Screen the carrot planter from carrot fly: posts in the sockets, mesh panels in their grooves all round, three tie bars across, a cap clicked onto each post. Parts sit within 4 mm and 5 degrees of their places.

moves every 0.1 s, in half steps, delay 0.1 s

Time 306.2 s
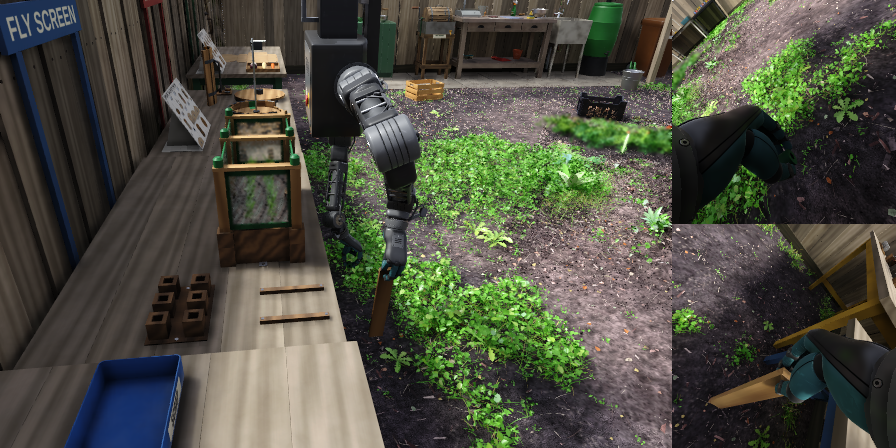C528 R541686536475594523506525403005t514537624i524557625m506558624r490543556e530572489 L521772685484599499402484489020t515472625i523437625m506437625r490457556e509640723

R500456500e500456500 L500458500e500456500
R500456500e500456500 L500456500e500456500
R500452498e498454500 L500454500e499454504
R500458500e500458500 L500458500e500456500
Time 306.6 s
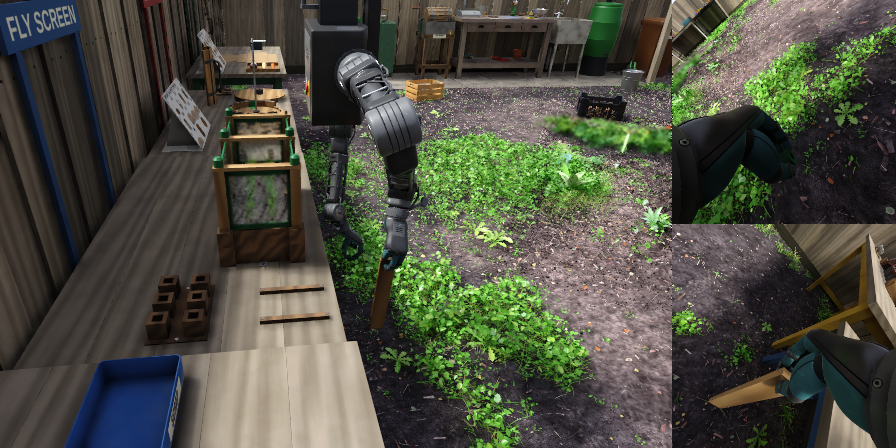C528 R541677536475594523506525403005t514537624i524557625m506558624r490543556e530564489 L521764685484599499402484489020t515472625i523437625m506437625r490457556e509632723

R500456500e500456500 L500456500e500456502
R500456500e500458500 L500456500e500456500
R502456500e500456500 L500458500e500456500
R500460500e500460500 L500460500e501458496
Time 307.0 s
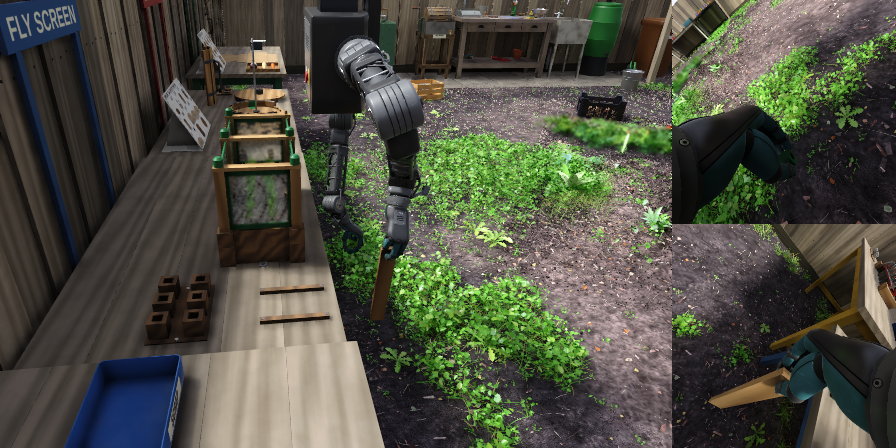C528 R541669536475594523506525403005t514537624i524557625m506558624r490543556e530555489 L521755685485599499402484489020t515472625i523437625m506437625r490457556e509623723

R500458500e500458500 L500458498e500456500
R500456500e500456500 L500458500e500456500
R502456500e500456500 L500458500e500456500
R500456500e500456500 L500456500e500456500
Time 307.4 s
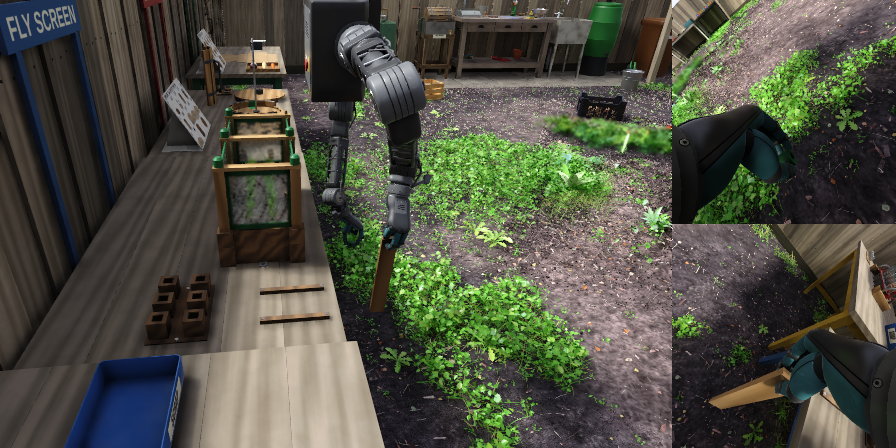C528 R541660536475594523506525403005t514537624i524557625m506558624r490543556e531547489 L521747685484599499402484489020t515472625i523437625m506437625r490457556e509615723

R498454500e498454500 L500454500e502454502
R500456500e500456500 L500456500e500456500
R500456500e500456500 L500458500e500456500
R500458500e500458500 L500458500e500456500
